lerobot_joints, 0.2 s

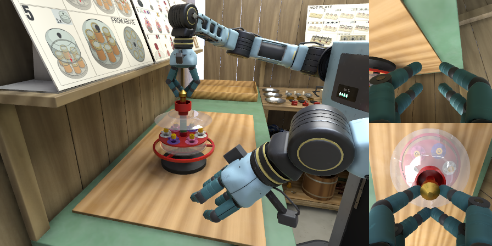R joints 103 35 -85 67 -85 106 -125, 566 -229 258, 0 0 -100, 93 -36 0, 22, tips 18 -19 130, 19 19 131, -19 6 126, -19 -6 126. L joints 81 52 -83 92 -86 49 75, 609 151 146, 43 -52 -74, 77 64 0, 24, tips 18 20 131, 19 -20 131, -19 -20 131, -19 21 131. Torso joints 648. Base. Camera 731 470 427, -22 -91 -36, -97 23 -1
{"right_j1.pos": 103.3, "right_j2.pos": 34.5, "right_j3.pos": -84.7, "right_j4.pos": 67.5, "right_j5.pos": -85.0, "right_j6.pos": 105.8, "right_j7.pos": -124.8, "right_grip.pos": 19, "right_thumb_x.pos": 18.3, "right_thumb_y.pos": -19.3, "right_thumb_z.pos": 130.3, "right_index_x.pos": 18.6, "right_index_y.pos": 18.7, "right_index_z.pos": 130.7, "right_middle_x.pos": -18.6, "right_middle_y.pos": 6.0, "right_middle_z.pos": 126.4, "right_ring_x.pos": -18.6, "right_ring_y.pos": -5.9, "right_ring_z.pos": 126.4, "left_j1.pos": 81.1, "left_j2.pos": 52.5, "left_j3.pos": -82.7, "left_j4.pos": 92.1, "left_j5.pos": -85.5, "left_j6.pos": 48.8, "left_j7.pos": 75.3, "left_grip.pos": 22, "left_thumb_x.pos": 18.5, "left_thumb_y.pos": 20.3, "left_thumb_z.pos": 130.6, "left_index_x.pos": 18.6, "left_index_y.pos": -20.4, "left_index_z.pos": 130.8, "left_middle_x.pos": -18.6, "left_middle_y.pos": -19.9, "left_middle_z.pos": 131.1, "left_ring_x.pos": -18.6, "left_ring_y.pos": 20.7, "left_ring_z.pos": 131.0, "t1.pos": 647.9, "forward.pos": 0.0, "left.pos": 0.0, "turn_left.pos": 0.0}

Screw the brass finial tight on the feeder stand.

{"right_j1.pos": 105.1, "right_j2.pos": 35.3, "right_j3.pos": -87.4, "right_j4.pos": 70.4, "right_j5.pos": -82.3, "right_j6.pos": 104.8, "right_j7.pos": -87.0, "right_grip.pos": 6, "right_thumb_x.pos": 18.4, "right_thumb_y.pos": -3.7, "right_thumb_z.pos": 124.6, "right_index_x.pos": 18.6, "right_index_y.pos": -4.9, "right_index_z.pos": 120.8, "right_middle_x.pos": -18.6, "right_middle_y.pos": -1.6, "right_middle_z.pos": 122.9, "right_ring_x.pos": -18.6, "right_ring_y.pos": 1.8, "right_ring_z.pos": 122.9, "left_j1.pos": 81.1, "left_j2.pos": 52.4, "left_j3.pos": -82.7, "left_j4.pos": 92.0, "left_j5.pos": -85.5, "left_j6.pos": 48.9, "left_j7.pos": 75.2, "left_grip.pos": 22, "left_thumb_x.pos": 18.5, "left_thumb_y.pos": 19.9, "left_thumb_z.pos": 130.7, "left_index_x.pos": 18.6, "left_index_y.pos": -20.2, "left_index_z.pos": 130.7, "left_middle_x.pos": -18.6, "left_middle_y.pos": -20.3, "left_middle_z.pos": 131.2, "left_ring_x.pos": -18.6, "left_ring_y.pos": 20.8, "left_ring_z.pos": 131.0, "t1.pos": 647.7, "forward.pos": 0.0, "left.pos": 0.0, "turn_left.pos": 0.0}
